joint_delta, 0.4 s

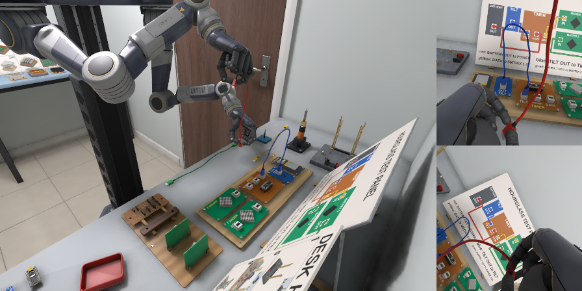R joints -18 76 -56 74 12 -103 39, 540 115 306, 26 -30 -92, 94 30 17, 0, tips 18 36 106, 19 54 108, 6 45 63, -10 43 56, -22 42 51. L joints -46 5 69 100 36 -62 5, 513 195 68, 26 -64 -72, -94 -35 -3, 2, tips 19 -34 107, 18 -58 108, 7 -45 62, -10 -44 56, -22 -42 51. Torso joints 604. Base. Camera 913 -362 491, -57 63 -53, 74 68 1

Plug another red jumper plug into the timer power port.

R496520483489509494499501t502519488i504482487m500499501r500500500l500500500 L475484495477521541536498t501490494i502510494m500501500r500501500l500500499 B500500500
